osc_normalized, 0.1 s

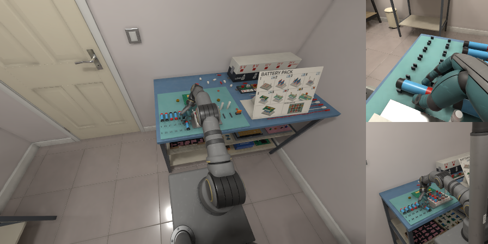R 470 36 25, -68 -11 -73, 0 99 -15, 12, tips 12 22 105, 12 56 106, 6 37 62. Base. Camera 14 145 652, 60 -11 -80, -18 -98 0

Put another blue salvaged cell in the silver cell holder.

[0.000, 0.000, 0.000, 0.000, 0.000, 0.000, 1.00, 0.000, 0.000, 0.000, 0.000, -0.011, 0.000, 0.000, 0.000, 0.000, 0.000, 0.000, 0.000]
